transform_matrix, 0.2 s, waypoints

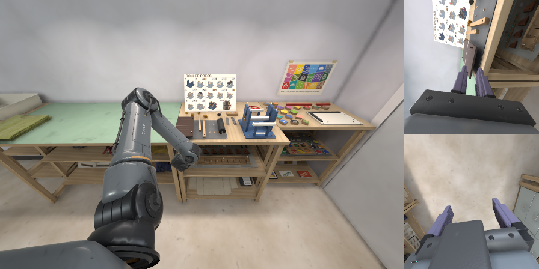R 420 -330 260, 0 0 -100, 0 -100 0, 94. L 145 744 62, 11 97 -23, -2 -22 -97, 22. Base. Head 83 36. Camera 170 87 603, 10 80 -59, 99 -12 0
right matrix: 1.000 -0.001 0.000 0.420 -0.001 -1.000 0.001 -0.330 0.000 -0.001 -1.000 0.260; gripper: 0.094
left matrix: 0.994 -0.025 0.109 0.145 -0.111 -0.224 0.968 0.744 0.001 -0.974 -0.225 0.062; gripper: 0.022
base: 0.000 0.000 0.000
head: 1.449 0.636

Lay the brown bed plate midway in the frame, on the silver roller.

right matrix: 1.000 0.000 0.001 0.420 0.000 -1.000 0.000 -0.330 0.001 0.000 -1.000 0.260
left matrix: 0.994 -0.016 0.110 0.140 -0.111 -0.147 0.983 0.757 0.000 -0.989 -0.148 0.060
head: 1.448 0.637
